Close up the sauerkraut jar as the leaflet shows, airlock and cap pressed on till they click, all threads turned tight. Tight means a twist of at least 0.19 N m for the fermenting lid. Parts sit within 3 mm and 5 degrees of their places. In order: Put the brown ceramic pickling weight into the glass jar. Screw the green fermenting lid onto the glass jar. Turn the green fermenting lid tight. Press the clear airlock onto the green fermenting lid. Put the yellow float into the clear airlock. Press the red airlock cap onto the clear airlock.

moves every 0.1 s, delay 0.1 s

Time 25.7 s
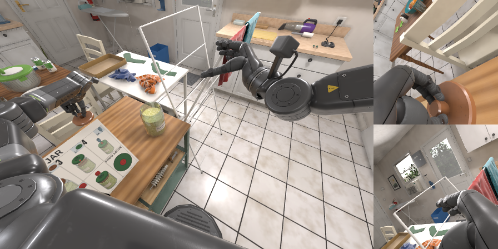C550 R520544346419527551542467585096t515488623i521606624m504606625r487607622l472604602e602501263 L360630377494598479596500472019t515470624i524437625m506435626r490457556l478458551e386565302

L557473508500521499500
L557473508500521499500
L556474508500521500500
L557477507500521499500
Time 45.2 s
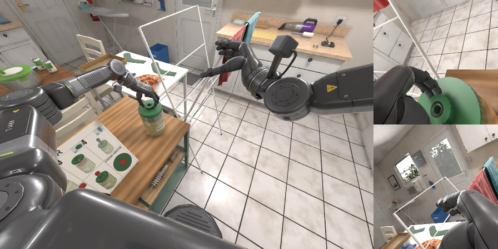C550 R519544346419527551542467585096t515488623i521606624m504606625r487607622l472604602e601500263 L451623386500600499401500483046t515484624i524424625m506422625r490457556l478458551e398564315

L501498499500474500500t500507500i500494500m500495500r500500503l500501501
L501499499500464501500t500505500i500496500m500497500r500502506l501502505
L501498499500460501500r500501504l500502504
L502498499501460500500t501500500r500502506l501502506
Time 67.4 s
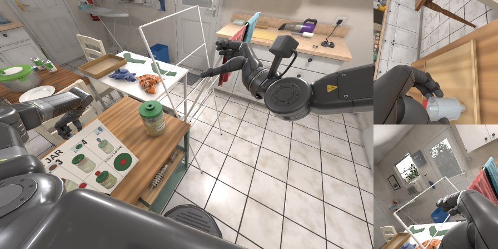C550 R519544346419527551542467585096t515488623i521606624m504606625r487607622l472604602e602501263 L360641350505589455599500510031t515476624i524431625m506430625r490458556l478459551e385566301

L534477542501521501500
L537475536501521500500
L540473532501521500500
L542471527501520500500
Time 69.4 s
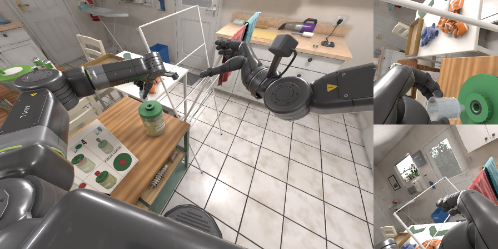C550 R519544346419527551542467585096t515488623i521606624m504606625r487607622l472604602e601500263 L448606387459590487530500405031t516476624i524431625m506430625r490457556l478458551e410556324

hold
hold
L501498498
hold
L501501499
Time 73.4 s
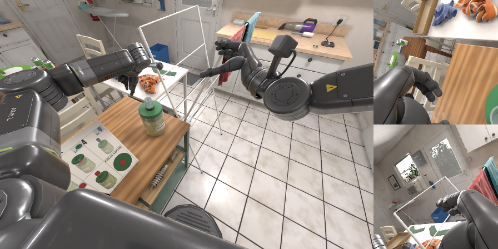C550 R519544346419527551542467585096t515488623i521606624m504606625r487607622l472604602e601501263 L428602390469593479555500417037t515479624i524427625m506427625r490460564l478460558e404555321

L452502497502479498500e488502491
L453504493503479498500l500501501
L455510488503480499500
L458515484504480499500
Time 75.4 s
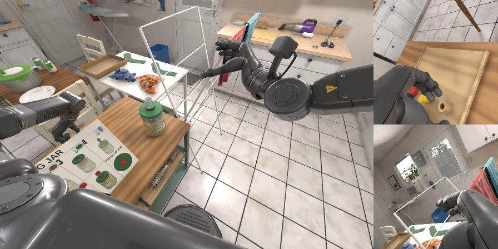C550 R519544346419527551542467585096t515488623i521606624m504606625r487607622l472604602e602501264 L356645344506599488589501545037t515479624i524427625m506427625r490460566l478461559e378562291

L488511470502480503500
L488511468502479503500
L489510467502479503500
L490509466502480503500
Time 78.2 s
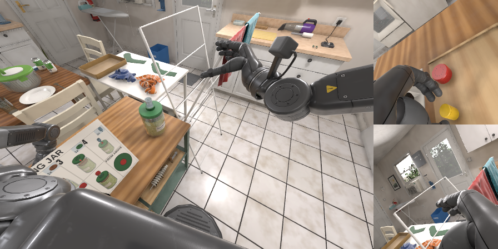C550 R519544346419527551542467585096t515488623i521606624m504606625r487607622l472604602e602501264 L344661309500600500532500595037t515479624i524427625m506427625r490460566l478461559e373558281

L501508500m500505500
L501504500t500496500i500504500m500505500
R502499499 Lt500496500i500504500m500505500
Lt500496500i500504500m500505500
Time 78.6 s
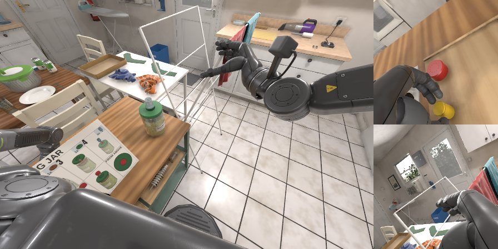C550 R519544346419527551542467585096t515488623i521606624m504606625r487607622l472604602e602501264 L344665309500600500532500595028t515475624i524431625m506433625r490460566l478461559e374561283

Lt500496500i500504500m500505500
Lt500496500i500504500m500505500
Lt500496500i500504500m500505500
Lt500501500i500504500m500500499
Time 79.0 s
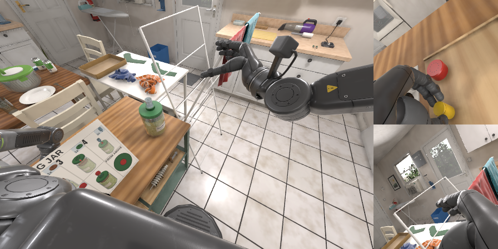C550 R519544346419527551542467585096t515488623i521606624m504606625r487607622l472604602e602501264 L344665309500600500532500595019t515471624i524436625m506438626r490460566l478461559e374561283

Li500504500
Lt500495499i500501500m500503499
Lt501490498m500505499r500500497l501499498
Lt501492498
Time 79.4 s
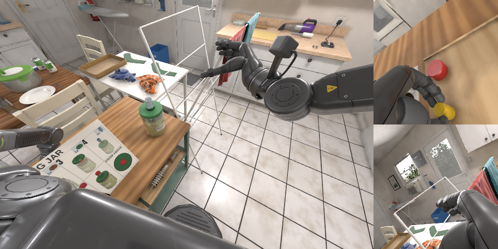C550 R519544346419527551542467585096t515488623i521606624m504606625r487607622l472604602e602501264 L344665309500600500532500595019t515472625i524439626m507439625r490460566l478461559e374561283

Lr500500497l501500497
Li499502499r500500497l500500498
L500498499t500494499l500500498
L501491500r500499498l500499498
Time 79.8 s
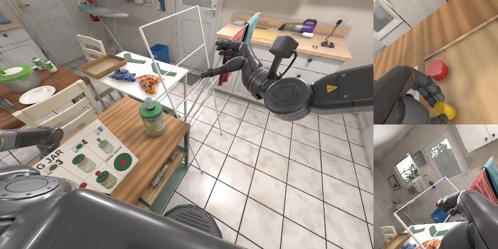C550 R519544346419527551542467585096t515488623i521606624m504606625r487607622l472604602e602501264 L344665309500600500532500595017t516470624i524438626m507439626r490460562l479461557e374561283

L501483502r500499498
L501477513501505500500l500499498
L502474525500511500500r500499498
L503470539500516500500t500493498m499505498
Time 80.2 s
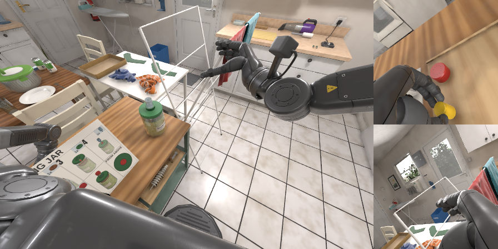C550 R519544346419527551542467585096t515488623i521606624m504606625r487607622l472604602e602501264 L344660310500600500534500594017t516470625i523438625m507439626r490459560l479460554e373558281

L504468547500519501500
L505467550500521501500t500492498i500503499
L507467549500521500500r500499499l500500499
L511467547500521500500
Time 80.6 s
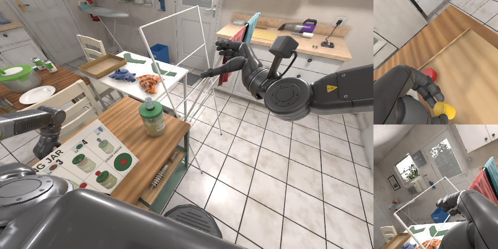C550 R519544346419527551542467585096t515488623i521606624m504606625r487607622l472604602e602501264 L345648328500600500556500583017t516470624i523438625m506439625r490458559l478459553e374558284

L515468545500521500500
L520470541501521501500
L524472538501521501500
L529472535501521501500
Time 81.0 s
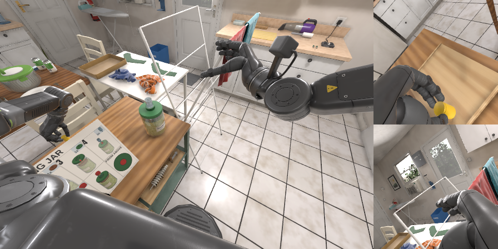C550 R519544346419527551542467585096t515488623i521606624m504606625r487607622l472604602e602501264 L351635346500600500577500564017t515470624i524438625m506440625r490458558l478459553e376560288

L533472534500521500500
L534472532500521500500
L536473531500521500500
L536473531500521500500e508498513
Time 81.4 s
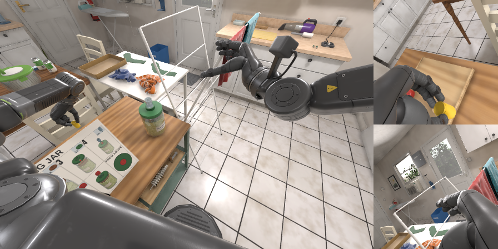C550 R519544346419527551542467585096t515488623i521606624m504606625r487607622l472604602e602501264 L363625360500600500592500538017t515470624i524438625m506440625r490458558l478459553e378560292

L537473531500521500500e510496517
L536472531500521500500e511497517
L537473531501521500500
L536473531501521500500t499493498m500505498
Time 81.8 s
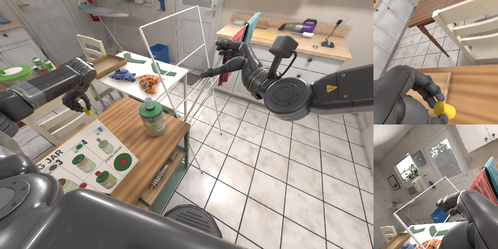C550 R519544346419527551542467585096t515488623i521606624m504606625r487607622l472604602e602501263 L377614373500600500600500510017t515470624i524438625m506440625r490458558l478459553e382560299

L537473530501521500500
L536474528500520500500
L537476526500520500500
L538478522500521500500
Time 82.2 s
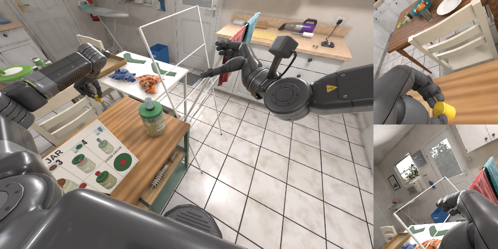C550 R519544346419527551542467585096t515488623i521606624m504606625r487607622l472604602e602501263 L391604385500600500598500481017t515470624i524438625m506440625r490458558l478459553e388559306

L540481518501521500500
L543485513501521500500
L547488509501521500500e509496509
L552492504500521500500
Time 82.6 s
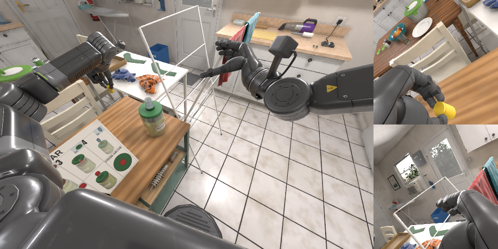C550 R519544346419527551542467585096t515488623i521606624m504606625r487607622l472604602e602501263 L407597393500600500589500454017t514470624i524438625m506440625r490458558l478459553e393558311

L556496499500521500500
L558502491500520500500
L558506486500519500500
L555508483500518499500
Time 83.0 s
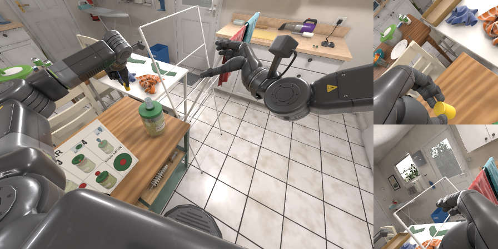C550 R519544346419527551542467585096t515488623i521606624m504606625r487607622l472604602e601501263 L428595393499600500572501430017t514470624i524438625m506440625r490458558l478459553e397558315

L549508483500516499500e508503506
L537506486500512499500e507502505
L524503491500508500500e504500503
L512501495
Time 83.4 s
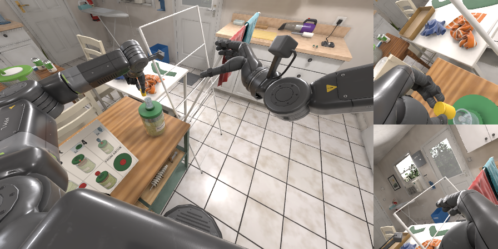C550 R519544346419527551542467585096t515488623i521606624m504606625r487607622l472604602e601501263 L448599388500600500555500416017t514470624i524438625m506440625r490458558l478459553e400560317

hold
hold
hold
hold
hold
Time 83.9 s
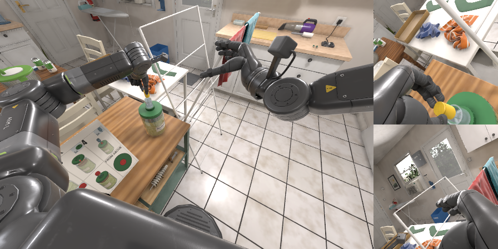C550 R519544346419527551542467585096t515488623i521606624m504606625r487607622l472604602e601501264 L451600387500600500552500414017t514470624i524438625m506440625r490458558l478459553e400560318

L500499498
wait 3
L501502498500500502500
L501506498500500504500t501493499m500506498
L501511499
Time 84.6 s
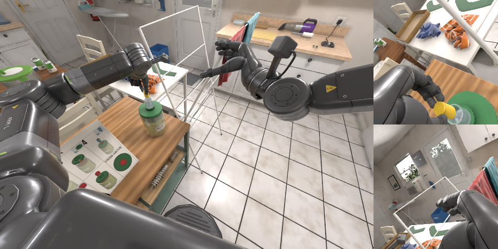C550 R519544346419527551542467585096t515488623i521606624m504606625r487607622l472604602e601501264 L450601386498600500552501415017t514470624i524438625m506440625r490458558l478459553e400560318

L501514499500500502500
L501515499
L501515498500500501500
L500512499
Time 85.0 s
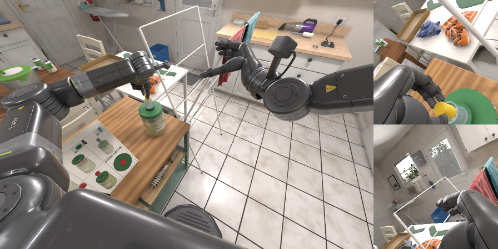C550 R519544346419527551542467585096t515488623i521606624m504606625r487607622l472604602e601501263 L450607386496600500552502414017t515471625i524438625m506440625r490458558l478459553e401562318

L501508499
L501504499
hold
hold
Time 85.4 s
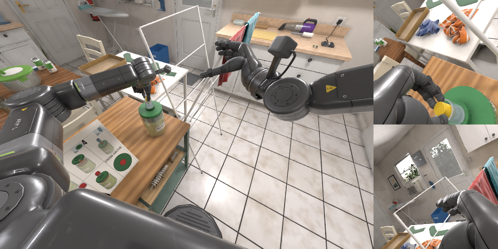C550 R519544346419527551542467585096t515488623i521606624m504606625r487607622l472604602e601501263 L450610387495600500552502415017t515471625i524438625m506440625r490458558l478459553e402564318

hold
Lt500496499i500501500m500502499
Lt500499500i500501500m500501500
Lt500501500i500499500m500499500
Lt500502500i500498500m500498500
Lt500502500i500497500m500498500
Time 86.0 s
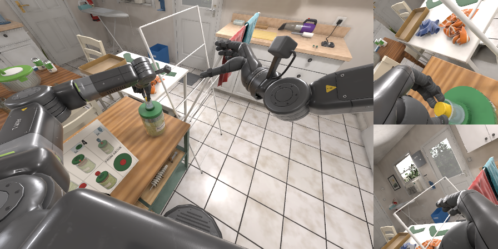C550 R519544346419527551542467585096t515488623i521606624m504606625r487607622l472604602e601501264 L450610387495600500552502415018t515472625i524438625m506439626r490458558l478459553e402564318

Lt500503500i500497500m500497500
Lt500504500i500494500m500492500r500501502l500500502
Li500496500r500501505
Lt500501499i500497500r500500504l501502505
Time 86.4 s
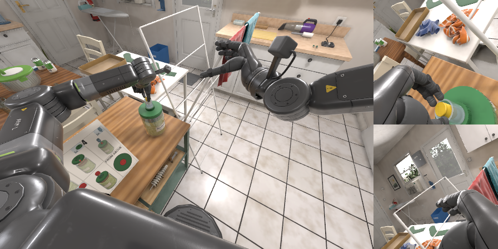C550 R519544346419527551542467585096t515488623i521606624m504606625r487607622l472604602e601501264 L450610387495600500552502415025t515475625i524434625m506435626r490458558l478459553e401564318

Li500499500r500500504
Ll501501504
hold
Lr500500502
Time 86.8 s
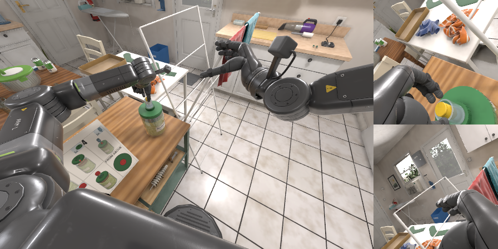C550 R519544346419527551542467585096t515488623i521606624m504606625r487607622l472604602e601501264 L450610387495600500552502415030t515476624i524431625m506430626r490459564l479461558e401564318

Ll500500501
Lr500501501
Lr500501501
L501494498
L501487498
L492480497500499500500t500506500i500494500m500494499
L476476495499497501500t500512500i500488500m500489499
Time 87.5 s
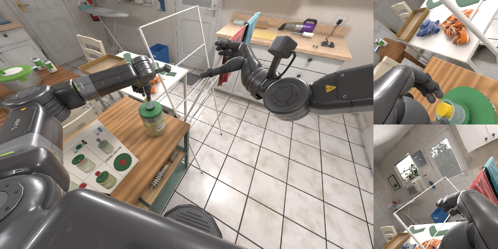C550 R519544346419527551542467585096t515488623i521606624m504606625r487607622l472604602e601501263 L450608386495600500552502414030t515476624i524431625m506430626r490460566l479461559e401564318

L460476493499494501500t500514500i500486500m500487499
L450477492499493501500m500491500
L445479490499492501500
L445480490499492502500e475487476
